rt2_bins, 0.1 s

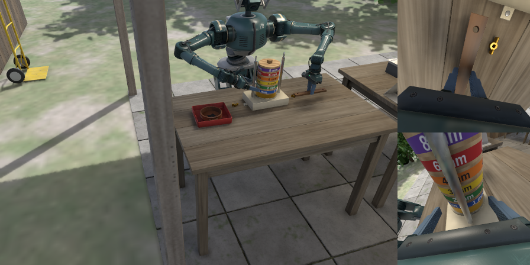R 424 -111 129, -1 91 -42, 100 0 -2, 110. L 489 250 61, 0 0 -100, -100 0 0, 27. Base. Camera 1970 -870 1014, -78 21 -59, 27 96 -2

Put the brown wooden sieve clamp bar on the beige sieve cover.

0 128 128 128 128 128 128 0 128 128 147 128 128 128 255 128 128 128
